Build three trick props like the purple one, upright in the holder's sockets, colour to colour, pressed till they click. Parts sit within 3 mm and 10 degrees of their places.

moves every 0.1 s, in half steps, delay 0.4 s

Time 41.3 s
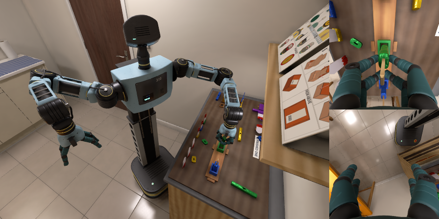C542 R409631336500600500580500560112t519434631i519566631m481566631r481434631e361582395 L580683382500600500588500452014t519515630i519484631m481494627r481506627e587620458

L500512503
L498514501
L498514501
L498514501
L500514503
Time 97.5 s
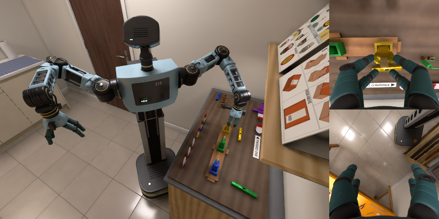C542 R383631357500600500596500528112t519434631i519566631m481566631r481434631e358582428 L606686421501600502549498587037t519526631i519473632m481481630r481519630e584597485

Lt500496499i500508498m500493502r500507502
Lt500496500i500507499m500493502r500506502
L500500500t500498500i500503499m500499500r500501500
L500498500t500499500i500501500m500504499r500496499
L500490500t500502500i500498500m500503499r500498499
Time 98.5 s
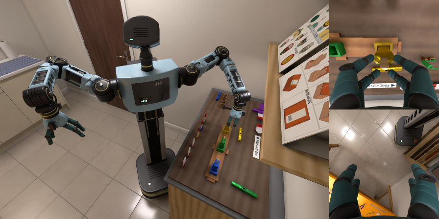C542 R383631357500600500596500528112t519434631i519566631m481566631r481434631e358582428 L606685421501600502549498587042t519529631i519471632m481484629r481517629e584597485

L475408474500540500500e495506504
L460430455500550500500m500497500r500503500
L447460434501560502500
L437488420501572502500
L435510414501580502500r500501500
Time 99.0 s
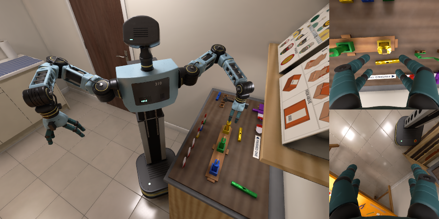C542 R383631357500600500596500528112t519434631i519566631m481566631r481434631e358582428 L604667419502600501558498582060t519539631i519462632m481464631r481536631e580596489

L436522415501582502500
L440528420500584500500
L444530424500584500500
L449532427498584501500
L455534428498584501500
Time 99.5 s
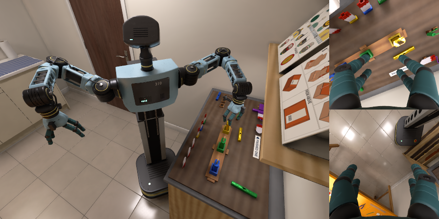C542 R383631357500600500596500529112t519434631i519566631m481566631r481434631e358582428 L592664403502600502590497543060t519538631i519462632m481463631r481537631e589598478

L459536429500584503500
L463534428500584500500
L466534428500582500500
L473534427500582500500
L478536426498584501500
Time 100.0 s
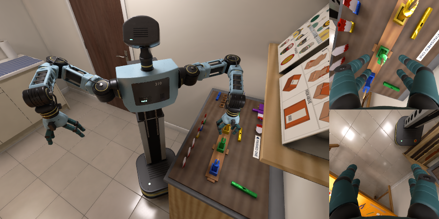C542 R383631357500600500596500529112t519434631i519566631m481566631r481434631e358582428 L582671388502600501599498483060t519538631i519462632m481463631r481537631e598604461

L483538427498584501500e503528422
L489538424498584501500
L498536422500584500500
L504536419500584500500
L512538417500584500500
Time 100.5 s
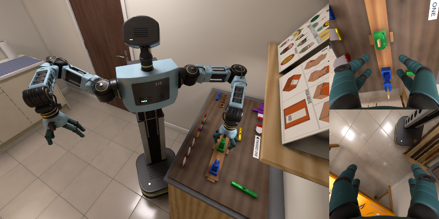C542 R383631356500600500596500528112t519434631i519566631m481566631r481434631e358582428 L576679372501600500571499430060t519538631i519462632m481463631r481537631e600612443

L519538416497582500500
L529540415497582500500
L537540412497584500500
L546542407497584500500
L553544403499580498500
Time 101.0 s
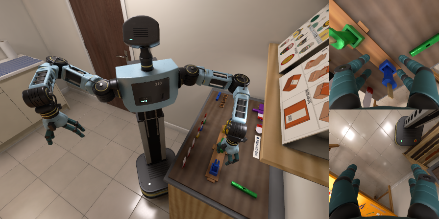C542 R383631356500600500596500528112t519434631i519566631m481566631r481434631e358582428 L577687355501600501518501402060t519538631i519462632m481463631r481537631e598617426

L557546404499572498500
L553542418499558498500
L542534439497540500500
L528524465497524500500
L517512485
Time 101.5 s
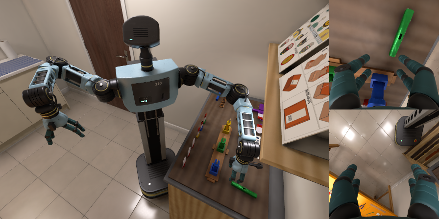C542 R383631356500600500596500528112t519434631i519566631m481566631r481434631e358582429 L586696335500600501460501408060t519538631i519462632m481463631r481537631e590623409

hold
hold
hold
L501498502499500498500
hold
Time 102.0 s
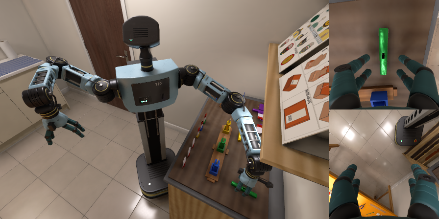C542 R383631356500600500596500529112t519434631i519566631m481566631r481434631e358582429 L591701326499600500443500418060t519538631i519462632m481463631r481537631e584625400

hold
L501516502t500494500i500505499m500506500r500494500
L503532503t500488500i500511499m500512500r500488500
L500542503t500488500i500512500m500512500r500488500
L500536503t500488500i500512500m500512500r500488500
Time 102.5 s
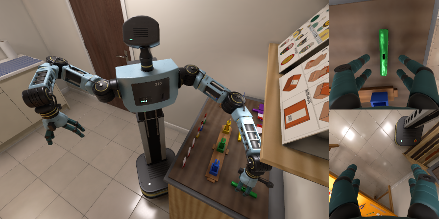C542 R383631356500600500596500528112t519434631i519566631m481566631r481434631e358582429 L591701326500600500443500418060t519538631i519462632m481463631r481537631e584625400

L500524503t500488500i500512500m500512500r500488500
Lt500488500i500512500m500512500r500488500
Lt500497499i500504499m500503499r500497499
Lt500493498i500510497m500510497r500491497
Lt500497499i500504499m500504499r500496499
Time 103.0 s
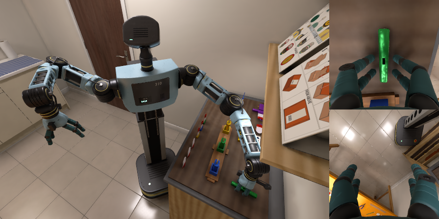C542 R383631356500600500596500529112t519434631i519566631m481566631r481434631e358582429 L592708326500600500443500418030t519522631i519476631m481477631r481523631e581628399

Lt500491498i500511497m500511497r500489497
Lt500488496i500517494m500517494r500483494
L498496501t500487495i500520492m500519492r500481492
L498486501m500519492
L500472503502496499500
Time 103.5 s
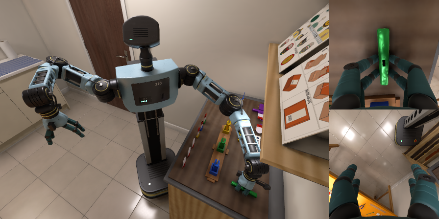C542 R383631356500600500596500528112t519434631i519566631m481566631r481434631e358582429 L592708327500600500443500418017t519516631i519482631m481483631r481517630e581628399

L496452514502486499500
L493436525500470500500
L486422542500452500500
L481418557498438501500e553460563
L479426567500428500500
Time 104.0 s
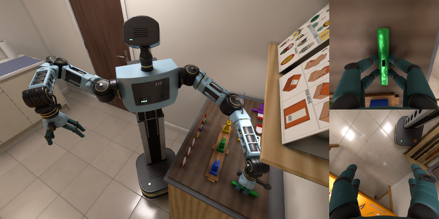C542 R383631356500600500596500528112t519434631i519566631m481566631r481434631e358582429 L592705327501600500445501416015t519515631i519483631m481484631r481516630e583627400

L477436571501424502500
L480450574501422502500
L481458575501420502500
L484466578501420502500
L487470579501420502500
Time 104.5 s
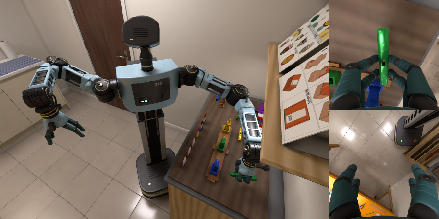C542 R383631357500600500596500528112t519434631i519566631m481566631r481434631e358582429 L588690337501600499484500401015t519515631i519483631m481484631r481516630e593619413

L489470582500422503500
L492468582500422503500
L493464586501422502500
L494462590501422502500
L493460592501428502500
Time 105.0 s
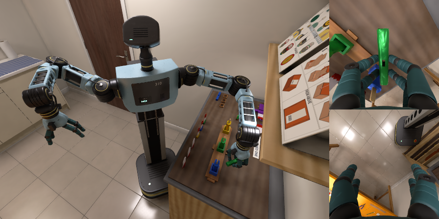C542 R383631356500600500596500528112t519434631i519566631m481566631r481434631e358582428 L585682353501600499540499408015t519515631i519483631m481484631r481516630e599615428

L496464589501438502500
L495474573501456502500
L498486555501472502500
L498494531501486502500
hold
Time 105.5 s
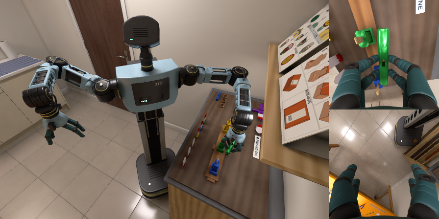C542 R383631356500600500596500529112t519434631i519566631m481566631r481434631e358582428 L584674371501600499581499441015t519515631i519483631m481484631r481516630e600610445

L498500504501498502500
hold
hold
hold
hold
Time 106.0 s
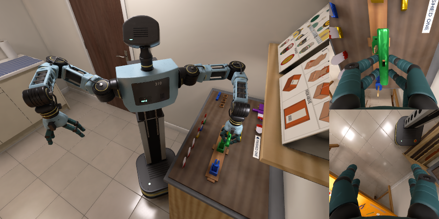C542 R383631356500600500596500528112t519434631i519566631m481566631r481434631e358582428 L584673378500600500588499452015t519515631i519483631m481484631r481516630e600607452

hold
L500500503
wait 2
L500498506
L497498508
L495498512
L493500514
L493500514
L493500514502502499500
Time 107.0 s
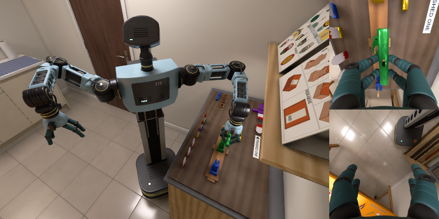C542 R383631356500600500596500528112t519434631i519566631m481566631r481434631e358582428 L583673378500600500588500452015t519515631i519483631m481484631r481516630e600607452

L493500514
L493502514
L493502514501502502500
L493502514
L495502512
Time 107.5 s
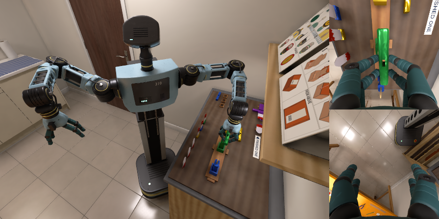C542 R383631356500600500596500528112t519434631i519566631m481566631r481434631e358582428 L582673381501600500587500451015t519515631i519483631m481484631r481516630e599606454

L495506510
L497508508
L497510505
L498512504
L500512503
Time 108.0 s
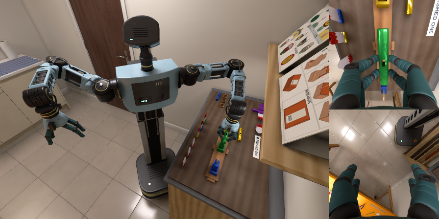C542 R383631357500600500596500529112t519434631i519566631m481566631r481434631e358582428 L581673383500600501587500450015t519515631i519483631m481484631r481516630e599606456

L500512503
L498512501
L498512501
L500512500
L501512502
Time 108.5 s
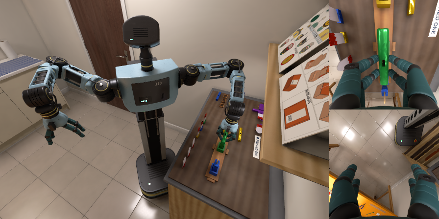C542 R383631356500600500596500529112t519434631i519566631m481566631r481434631e358582428 L581676384500600501587500450015t519515631i519483631m481484631r481516630e599606456

L501512502
L498512501
L498512501
L498514501
L500514503
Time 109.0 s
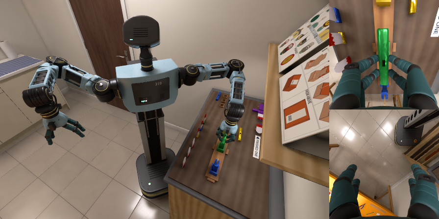C542 R383631356500600500596500528112t519434631i519566631m481566631r481434631e358582428 L581679384500600501587501450015t519515631i519483631m481484631r481516630e599606456

L500512503
L500512503
L500512500
L500512500
L498508501
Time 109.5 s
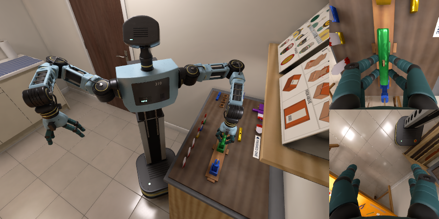C542 R383631356500600500596500528112t519434631i519566631m481566631r481434631e358582428 L581682384500600501587501450015t519515631i519483631m481484631r481516630e599607455

hold
hold
hold
hold
L501500502t500494498i500510497m500510497r500491497
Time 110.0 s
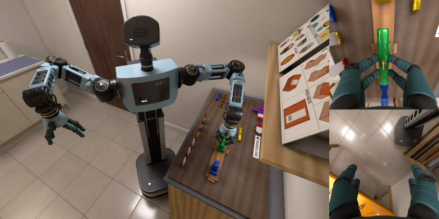C542 R383631356500600500596500528112t519434631i519566631m481566631r481434631e358582428 L581684384500600501587501450015t519515631i519483631m481484631r481516630e599607454

L501496502t500499500i500499500m500500501r500501500
L501484502t500502500i500498500m500498500r500502500
L500468503t500504500i500496500m500496500r500504500
L498438501t500512500i500490500m500490499r500510500
L498418501t500517500i500485500m500484500r500515501
L498416501t500513500i500489500m500488500r500512500
L498434501i500494500m500493500r500507500
L500460500t500501500
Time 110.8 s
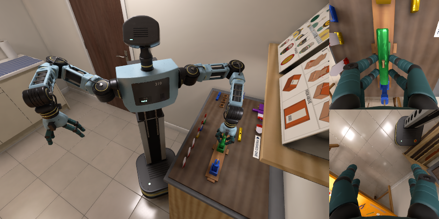C542 R383631356500600500596500528112t519434631i519566631m481566631r481434631e358582428 L581681384500600501587501451022t519518631i519480631m481481631r481519630e599606456

L500480500
hold
hold
hold
B499499501
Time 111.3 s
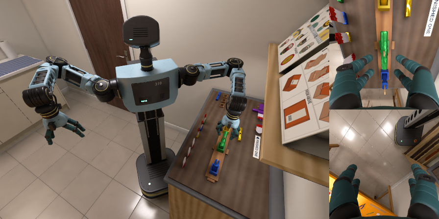C542 R383631357500600500596500529112t519434631i519566631m481566631r481434631e358582428 L581667384500600501587500451048t519532631i519468631m481468631r481531631e599605457

B493493505
B482483513
B471472522
B465467526
B467469524
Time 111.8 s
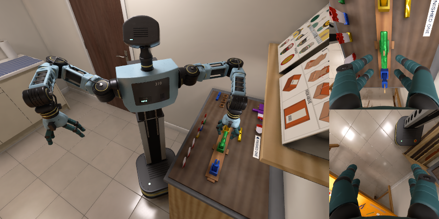C542 R383631356500600500596500529112t519434631i519566631m481566631r481434631e357582428 L580667385500600501587501451048t519532631i519468631m481468631r481532631e598605459

L496498501 B476477518
B489489509
hold
L520510490501500502500
L509504498
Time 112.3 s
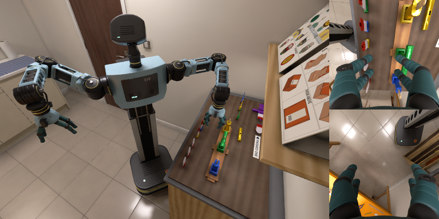C542 R369631362501600500593499536112t519434631i519566631m481566631r481434631e340582430 L564665405501600500591499458048t519532631i519468631m481468631r481532631e578605478

hold
hold
hold
hold
hold
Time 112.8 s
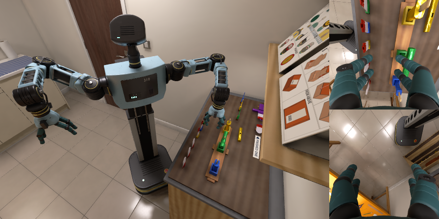C542 R372631359500600500593500537112t519434631i519566631m481566631r481434631e340582429 L567667404500600501591501458048t519532631i519468631m481468631r481532631e577605479

hold
hold
hold
hold
L505502514
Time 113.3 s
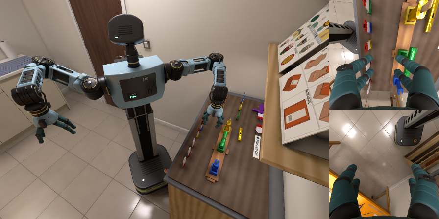C542 R371631360500600500593500537112t519434631i519566631m481566631r481434631e340582429 L565667404500600501591500458048t519532631i519468631m481468631r481532631e577605479

L514508528
L528516556
L540524582
L550532605500502500500
L559538619
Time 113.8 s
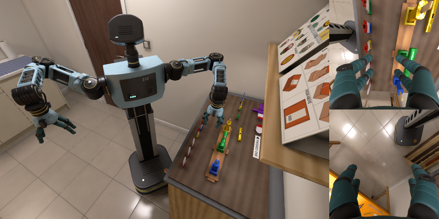C542 R371631360500600500593500537112t519434631i519566631m481566631r481434631e340582429 L566667406500600501591500458048t519532631i519468631m481468631r481532631e576604481

L563540623
L564542625500502500500e434462574
L566542623e439472561
L567542622500502500500
L570544619502502499500
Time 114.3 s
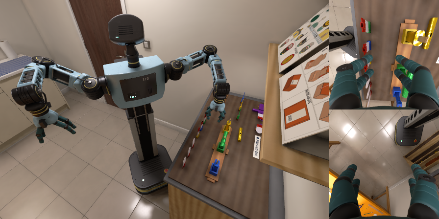C542 R371631360500600500593500537112t519434631i519566631m481566631r481434631e340582429 L577674426500600501590501457048t519532631i519468631m481468631r481532631e566595498

L572544621
L572544621500504497500e475496520
L570542622e479504519
L567540622e486514515
L566538623502502499500e491516511
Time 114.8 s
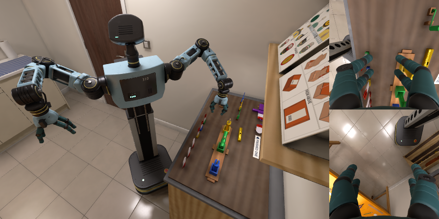C542 R371631360500600500593500537112t519434631i519566631m481566631r481434631e340581429 L591683451499600500590501456048t519532631i519468631m481468631r481532631e556591507

L561536627502502499500e491518511
L556532630e495526510
L547528635502502499500
L538524637502504499500
L529520639
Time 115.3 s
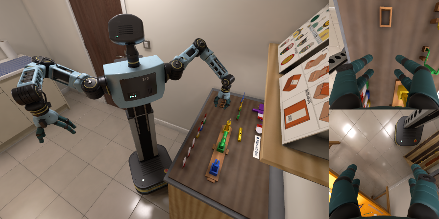C542 R371631360500600500593500537112t519434631i519566631m481566631r481434631e340582429 L605692477500600500589500454048t519532631i519468631m481468631r481532631e553593511

L524516639e488540513
L517516631e492540509
L512518620e497544505
L507520590
L503520558
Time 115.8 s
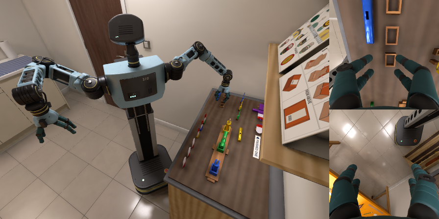C542 R371631360500600500593500537112t519434631i519566631m481566631r481434631e340581429 L614697506500600500588500452048t519532631i519468631m481468631r481532631e551599513

L503514527
hold
hold
L499498498500502500500
hold
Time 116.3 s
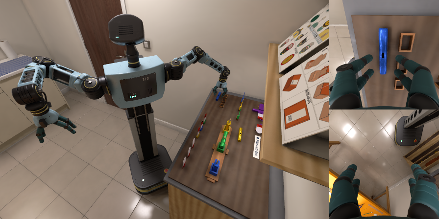C542 R371631361500600500593500537112t519434631i519566631m481566631r481434631e340582429 L615701525500600500588500452048t519532631i519468631m481468631r481532631e551607513

hold
hold
L499516496t500488500i500512500m500512500r500488500
L498530494
L498540494t500488500i500512500m500512500r500488500
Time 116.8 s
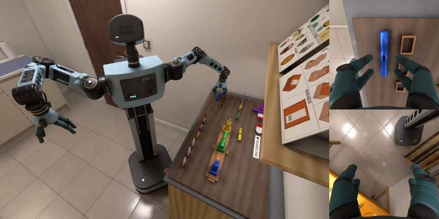C542 R371631360500600500593500537112t519434631i519566631m481566631r481434631e340582429 L615701525500600500587500452048t519532631i519468631m481468631r481532631e551607513

L499536496t500495500i500508500m500508500r500492500
Lt500496499i500506498m500506498r500494498
L500510497502498499500t500496500i500505500m500504500r500496500
Lt500497499i500504499m500504499r500497499
L499500498t500493498i500511497m500511497r500490497
Lt500489496i500518493m500518493r500483493
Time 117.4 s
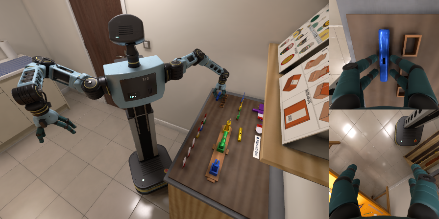C542 R371631360500600500593500537112t519434631i519566631m481566631r481434631e340582429 L615707524500600500587500451021t519519631i519481631m481481631r481518631e552611512

L499498498t500489495i500519492m500519492r500482492
L499488498
L499476496r500483493
L498466483
L495460461
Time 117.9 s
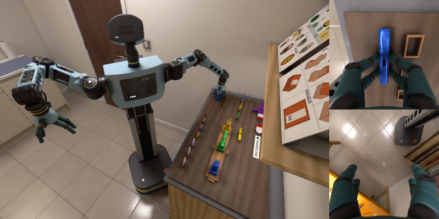C542 R371631360500600500593500537112t519434631i519566631m481566631r481434631e340582429 L615708524500600500588500452016t519516630i519484631m481484631r481516630e552611512

L490456429e492454507
L485454398e493446504
L479452377e493446501
L474454365e500448494
L469458359e499454493
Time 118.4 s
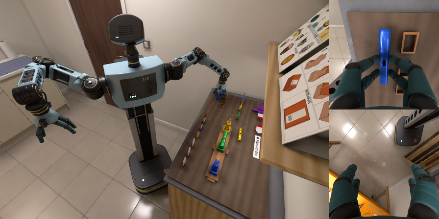C542 R371631361500600500593500537112t519434631i519566631m481566631r481434631e340582429 L615703521501600500588500452015t519516630i519484631m481484630r481516630e551604513

L465460358
L461462359
L458464358
L454466360e517482483
L451468359e523492480
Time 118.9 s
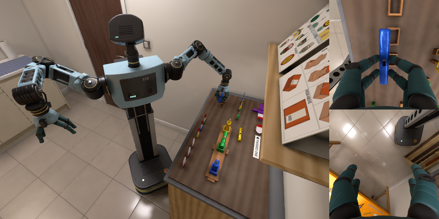C542 R371631360500600500593500537112t519434631i519566631m481566631r481434631e340582429 L610693495501600501588500452015t519516630i519484631m481484630r481516630e550593512

L449468361e527502479
L448468362e533510477
L446470363
L445470365
L445472365
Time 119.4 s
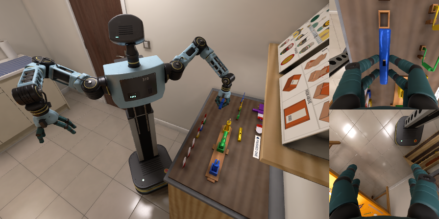C542 R371631360500600500593500537112t519434631i519566631m481566631r481434631e340582429 L601686466501600501588500452015t519516630i519484631m481484630r481516630e554589508

L445474365
L443474363
L442474365
L440476366
L442476365
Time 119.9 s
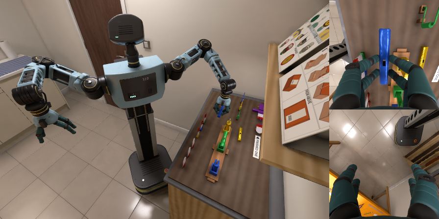C542 R371631360500600500593500537112t519434631i519566631m481566631r481434631e340581429 L590680438501600501588500452015t519516630i519484631m481484630r481516630e564593500

L442478365
L442480365
L443482366
L442484365
L443484363e506542359
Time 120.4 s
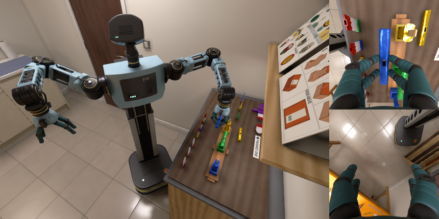C542 R371631360500600500593500537112t519434631i519566631m481566631r481434631e340581429 L578675409500600501588500452015t519516630i519484631m481484630r481516630e576604481

L443488363
L446490363
L448494365
L453500371t500491497i500518492
L458506383
